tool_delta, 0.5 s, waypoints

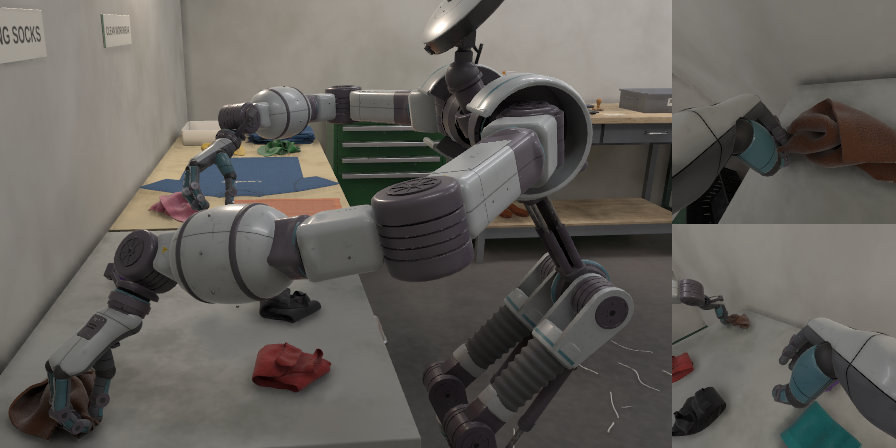R -282 403 1446, 27 82 -51, -89 0 -46, 39, tips 21 28 153, 30 88 155, 6 88 155. L -378 572 833, -2 100 -4, 58 5 81, 5, tips 19 -46 152, 30 -70 154, 6 -71 153. Base. Camera 1394, 0 30 95, 100 -1 0

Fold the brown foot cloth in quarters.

R500500500500500500501t500500500i500500500m500500499 L507512437494500500495t505478492i500515494m500505498 B500500500
